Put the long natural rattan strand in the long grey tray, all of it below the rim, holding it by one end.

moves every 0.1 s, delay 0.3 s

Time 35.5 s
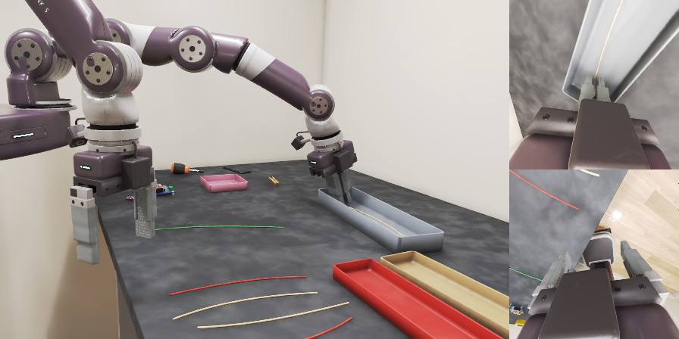C512 R453561394499600500454499411094e406453400 L548573498529595512420531449009e467491491

L488469496500500500540
L484462495500500500540
L481459495500500500540
L479463496500500501540
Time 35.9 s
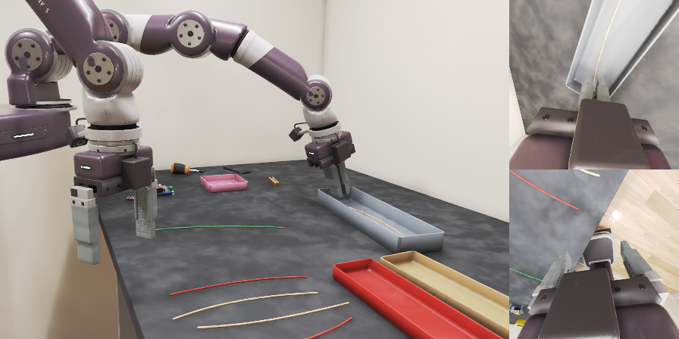C512 R453561394499600500454499411094e406453400 L545565497529595512420531449024e465479490

L479470496500500501530
L483478497
L488485498
L494492499
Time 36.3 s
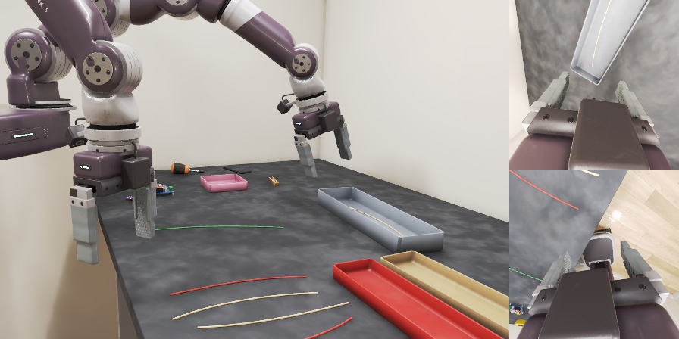C512 R453561394499600500454499411094e406453400 L537550495530595512420532449094e459461489

L497497499
hold
hold
hold
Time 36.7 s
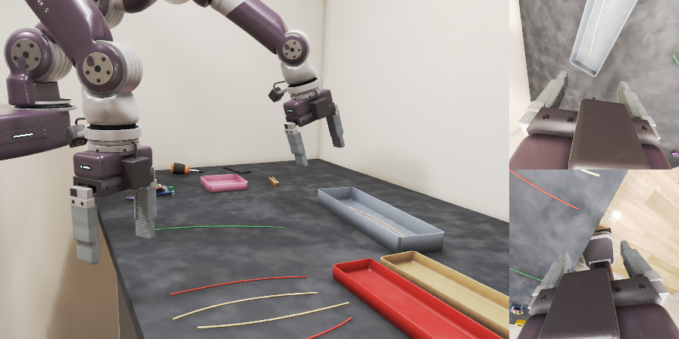C512 R453561394499600500454499411094e406453400 L534546495529595512420531449094e456457489

hold
hold
hold
hold
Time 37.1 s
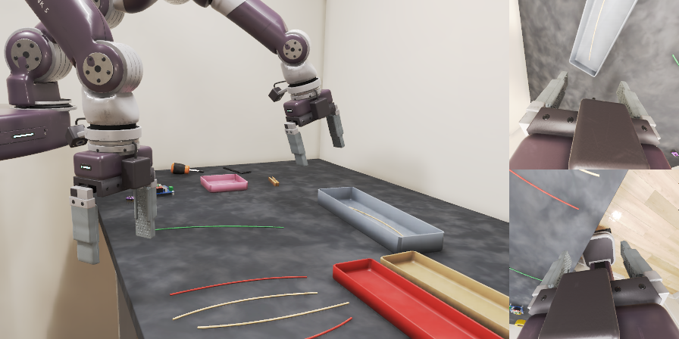C512 R453561394499600500454499411094e406453400 L534546495529595512419531449094e456457489

hold
hold
hold
hold
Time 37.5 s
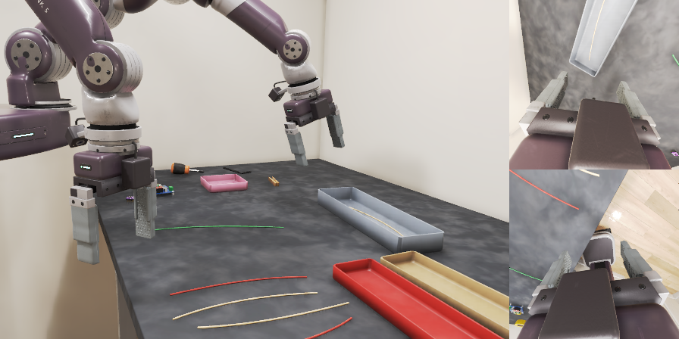C512 R453561394499600500454499411094e406453400 L534546495529595512419531449094e456457489

done
